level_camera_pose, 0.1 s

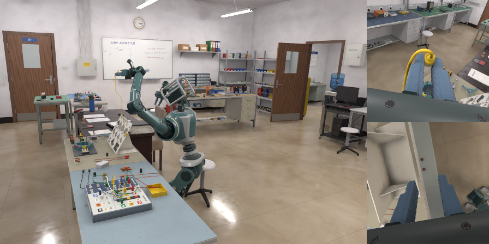R -239 445 2571, -41 90 14, 85 32 43, 30. L -494 140 2090, -90 15 42, 43 8 90, 12. Base. Camera 846, 1 23 97, 100 -2 0
R440611893459590514585532543030 L377535772410515542543508590012 B500500500

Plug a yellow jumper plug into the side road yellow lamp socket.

L377535772410515542543508590000
